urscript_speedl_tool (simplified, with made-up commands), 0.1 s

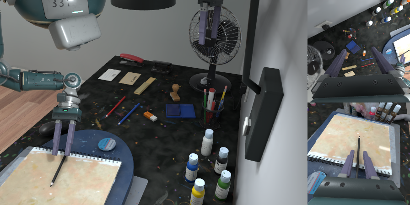R -278 562 559, -4 63 -77, -100 0 6, 28. L 178 273 784, 1 100 -8, -59 -6 -81, 80. Camera 642, 1 56 83, 100 -1 0

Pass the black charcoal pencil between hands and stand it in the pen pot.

right: speedl(in_tool([-0.025, -0.002, 0.070, 0.05, -0.06, -0.05]), a=5)
right: rq_move(166)
left: speedl(in_tool([0.000, 0.000, 0.000, 0.00, 0.00, 0.00]), a=5)
left: rq_move(0)
